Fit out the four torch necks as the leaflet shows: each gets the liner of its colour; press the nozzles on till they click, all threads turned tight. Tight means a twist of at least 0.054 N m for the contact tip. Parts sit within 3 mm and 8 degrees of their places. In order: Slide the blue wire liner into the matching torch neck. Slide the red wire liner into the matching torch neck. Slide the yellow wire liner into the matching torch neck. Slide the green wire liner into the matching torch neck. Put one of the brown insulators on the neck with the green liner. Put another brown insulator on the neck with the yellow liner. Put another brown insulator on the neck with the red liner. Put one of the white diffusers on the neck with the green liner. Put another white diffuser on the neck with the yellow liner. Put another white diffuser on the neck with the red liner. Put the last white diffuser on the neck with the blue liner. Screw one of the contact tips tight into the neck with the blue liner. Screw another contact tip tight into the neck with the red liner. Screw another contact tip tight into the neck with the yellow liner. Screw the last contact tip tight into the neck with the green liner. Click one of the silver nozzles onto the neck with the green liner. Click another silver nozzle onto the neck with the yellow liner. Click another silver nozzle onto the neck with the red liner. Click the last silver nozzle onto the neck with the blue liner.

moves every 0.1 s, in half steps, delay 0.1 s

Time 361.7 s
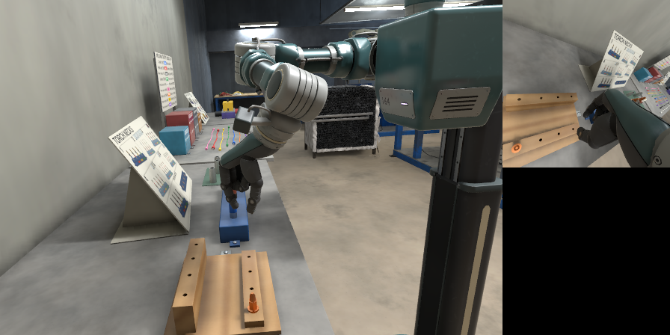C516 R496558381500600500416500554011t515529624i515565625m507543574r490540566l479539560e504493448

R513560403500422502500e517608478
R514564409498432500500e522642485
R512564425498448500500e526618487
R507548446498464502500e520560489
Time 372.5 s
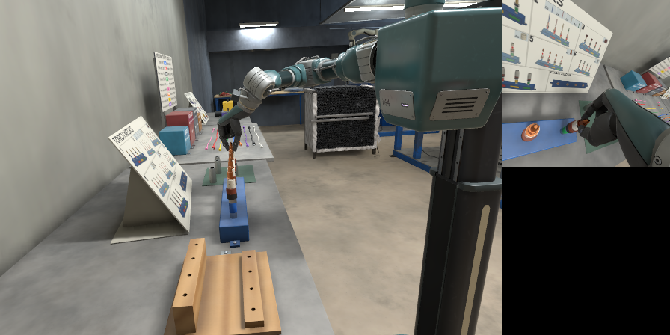C516 R481555496500600501418499558002t514533624i516556625m507545564r490542557l478541552e549501548

R504502497502596500500e424510449
R503502496500590498500e430464452
R503502496502596498500e430428450
R502500498502606498500t503507499i501494499
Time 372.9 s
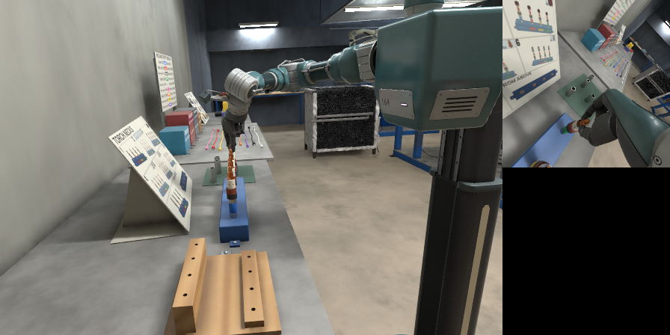C516 R481555496500600502474498596002t513534624i516556625m507545564r490542557l478541552e533501538

R502502498502614498500
R502502498500618500500e460434452
R502502498500620500500e468428455
R500500498500620500500
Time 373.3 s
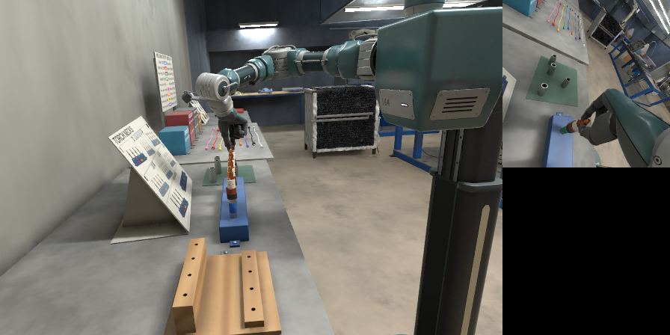C516 R481555495502600502546497589002t513534624i516557626m507545564r490542557l478541552e523488528

R500502498500620500500e495500493
R500502500500620500500
R500502498500622500500
R500502498500622502500
